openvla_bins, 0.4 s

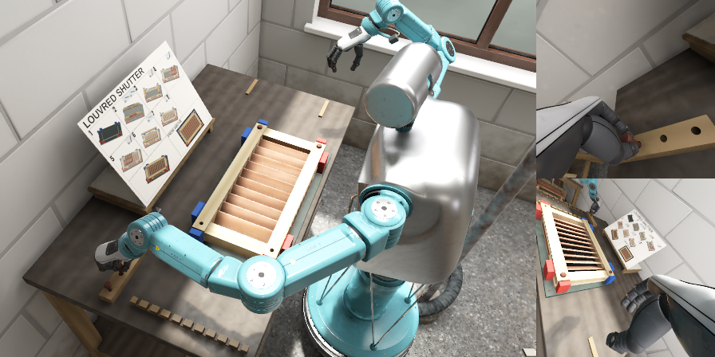R 249 -367 1394, -7 64 76, -99 6 -15, 48, tips 15 15 124, 21 78 125, 4 78 125. L -380 228 1078, -6 64 77, 100 0 8, 0, tips 15 -34 124, 17 -55 126, 6 -44 73. Base. Camera 1040, 7 -65 -76

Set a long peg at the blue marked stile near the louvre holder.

128 128 128 128 128 128 128 128 128 128 128 128 128 128 128 128 176 84 129 125 145 148 0 128 125 127 128 131 127 128 128 126 128 128 128
